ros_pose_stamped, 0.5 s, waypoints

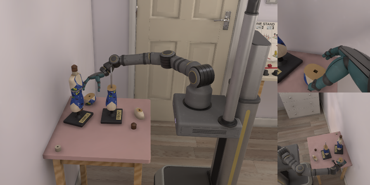R 638 -146 819, 10 70 -71, 99 -14 0, 77, tips 12 -5 104, 20 83 105, 5 86 105. Base. Camera 343 1286 1627, 1 -87 -50, -100 -3 3
pose: {position: {x: 0.6381, y: -0.1458, z: 0.8188}, orientation: {x: -0.697, y: -0.607, z: -0.288, w: 0.251}}
gripper: {position: 0.0769}
thumb: {thumb_x: 0.0124, thumb_y: -0.0050, thumb_z: 0.1042}
index: {index_x: 0.0201, index_y: 0.0826, index_z: 0.1053}
middle: {middle_x: 0.0053, middle_y: 0.0864, middle_z: 0.1054}
base: {forward: 0.0000, left: 0.0000, turn_left: 0.000}

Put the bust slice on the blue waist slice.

pose: {position: {x: 0.6415, y: -0.1253, z: 0.7692}, orientation: {x: -0.697, y: -0.607, z: -0.289, w: 0.251}}
gripper: {position: 0.0714}
thumb: {thumb_x: 0.0124, thumb_y: -0.0027, thumb_z: 0.1052}
index: {index_x: 0.0202, index_y: 0.0820, index_z: 0.1053}
middle: {middle_x: 0.0053, middle_y: 0.0808, middle_z: 0.1054}
base: {forward: 0.0000, left: -0.0001, turn_left: 0.000}
